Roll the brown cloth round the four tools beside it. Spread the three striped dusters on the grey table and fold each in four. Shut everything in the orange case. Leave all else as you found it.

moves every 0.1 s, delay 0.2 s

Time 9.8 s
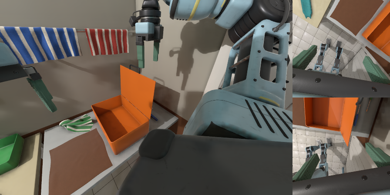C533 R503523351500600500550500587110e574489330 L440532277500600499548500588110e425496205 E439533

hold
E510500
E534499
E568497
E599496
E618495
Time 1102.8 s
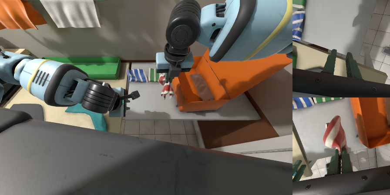C557 R523576319504599512600497494004e593518286 L477604308519590538502539408023e394537303 E509557

R490505486497517503500e495499502
R490506486496517503500e495500502
R492506487497517503500e498501501
R494507487497517502500
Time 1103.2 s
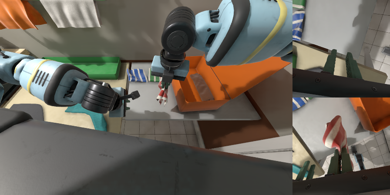C557 R519578313501600507595501469004e591518287 L477604308519590538502539408023e394537303 E509557

R497508488497517500500
R499509488496516499500
R500509488496517499500
R501509489497517499500
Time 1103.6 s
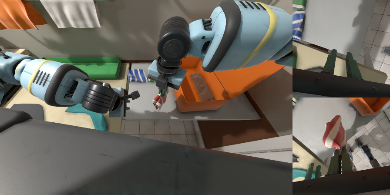C557 R517582308502600501584499446004e590520288 L477604308519590538502539408023e394537303 E509557

R501510489497517499500
R500509489497517499500
R500509488497517499500e500500500
R500509488497517499500
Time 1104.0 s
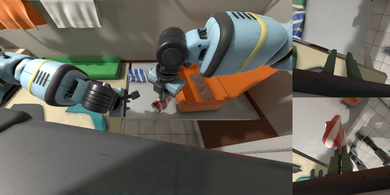C557 R518586303503600496567495426004e590522288 L477604308519590538502539408023e394537303 E509557

R500509489496517499500
R500510488496517498500
R500510488497517498500
R500509488497517499500
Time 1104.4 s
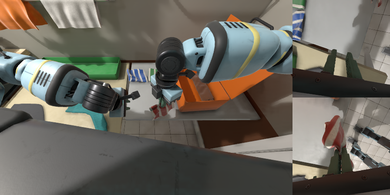C557 R518590298503599489546489412004e590523288 L477605308519590538502539408023e394537303 E509557

R500509489497517499500
R500509489496517499500
R500510489496516499500e502503500
R500513490495515499500
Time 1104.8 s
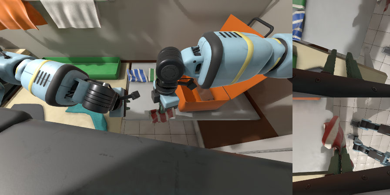C557 R518594293502599484522484404004e590525289 L477605308519590538502539408023e394537304 E509557

R500518492492511499500
R500523494488507499500
R500528496485503499500
R500531498483501499500
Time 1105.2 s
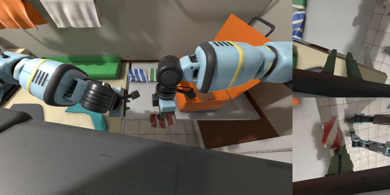C557 R518601289500596471505471404004e590530289 L477604308519590538502539408023e394537303 E509557

R500531498483500500500
R500528498485500500500
R500521499489500500500
R500514499493500500500
